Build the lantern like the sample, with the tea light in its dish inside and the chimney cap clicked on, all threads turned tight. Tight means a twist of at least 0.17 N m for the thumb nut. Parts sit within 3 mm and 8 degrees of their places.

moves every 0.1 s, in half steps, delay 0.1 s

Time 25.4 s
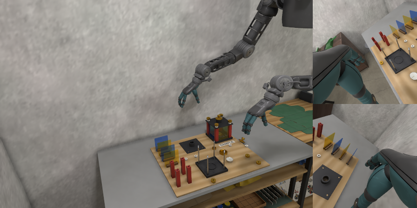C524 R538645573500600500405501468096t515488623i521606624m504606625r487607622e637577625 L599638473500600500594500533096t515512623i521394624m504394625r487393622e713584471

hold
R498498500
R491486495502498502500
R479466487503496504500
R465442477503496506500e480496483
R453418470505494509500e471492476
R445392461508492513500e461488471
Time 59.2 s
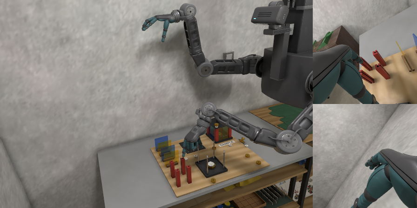C524 R489533554443581486422441480096t515488623i521606624m504606625r487607622e559592586 L524670482500600500583500556072t516512623i515394624m506456574r490459566e621648452

B543499500
B529499500
B514500500
hold
hold
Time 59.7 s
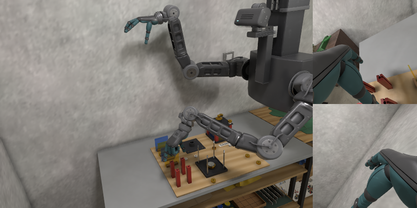C524 R469532548443581486422441480096t515488623i521606624m504606625r487607622e540592580 L504670475500600500583500556072t516512623i515394624m506456574r490459566e602648445

hold
hold
hold
hold
hold
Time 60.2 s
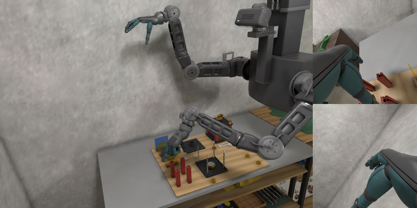C524 R470532548443581486422441480096t515488623i521606624m504606625r487607622e541592580 L506670476500600500583500556072t516512623i515394624m506456574r490459566e602648446

hold
L500500498500504500500
L502500498500508500500t500498501i500502501
L504502497500516500500
L506502497500522500500t499496501i499504501
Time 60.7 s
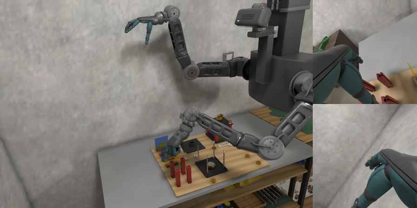C524 R470533548443581486422441480096t515488623i521606624m504606625r487607622e541592580 L506670475500600500584500554072t516512623i515395624m506456574r490459566e603648445

L509502495500530500500t500493502i500507502m500500499r500500499
L511502493500534500500t500495501i500504501m500501500r500501500
L511502493500536500500t500495501i500506501
L509502493500536500500t500499499i500503499
L509502493500536500500i500500499
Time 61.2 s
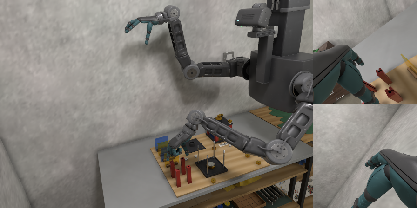C524 R470533548443581486422441480096t515488623i521606624m504606625r487607622e541592580 L508671474500600500596500529060t516504625i515402626m506457574r490460566e607649438

L509502493500536500500t500496501i500504501m500500499r500499499
L509502493500536500500t500496500i500502500m500499500r500499500
L509502493500536500500i500506501
L509502493502536500500t499492500i500509500m500500498r500500498
L511502493502536500500t499498499i500503499m499500500r500501500
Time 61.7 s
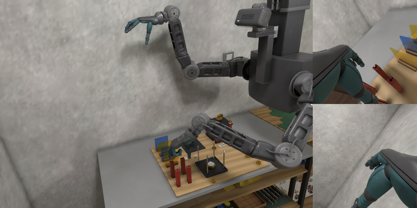C524 R470533548443581486422441480096t515488623i521606624m504606625r487607622e541592580 L510671472499600499600501496053t516500625i515408626m506456574r490459566e612649431

L511502493500536500500t500497499i500501499m500500501
L509502495500536500500t500498499i500501499m500500501r500500501
L509502493500534498500t500499500i500501500
L509502493500534498500t500494500i500507500m500500499
L509502493500536500500i500504500m500500501
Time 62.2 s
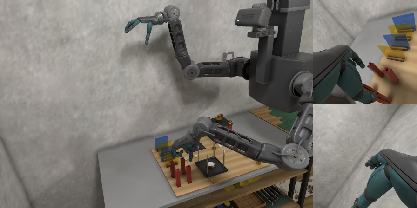C524 R470533548443581486422441480096t515488623i521606624m504606625r487607622e541592580 L513672471500600500593500464045t515495624i515413625m506456574r490460566e615647426

L509502493500536500500t500494500i500505500m500500499
L509502493500536500500t500496500m500500501
L509502493500536500500t500497500i500505500m500500499
L511502493500536500500t500491500i500510500m500500498r500500498
L511502495500536500500t500496500i500505500m500500501r500500501
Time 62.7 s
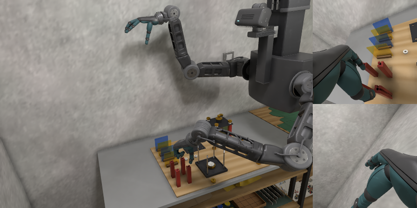C524 R470533548443581486422441480096t515488623i521606624m504606625r487607622e541592580 L515672469500600500577500436035t515488624i515419625m506456574r490460566e615645424

L509502495500536500500t500496500m500500501r500500501
L509502493500536500500i500503500m500500501r500500501
L509502493500536500500t501493499i501509499m500500498r500500498
L509502493500534498500t500496500i500504500m500499500r500500499
L509502495500532498500t500496500m500500501r500500501
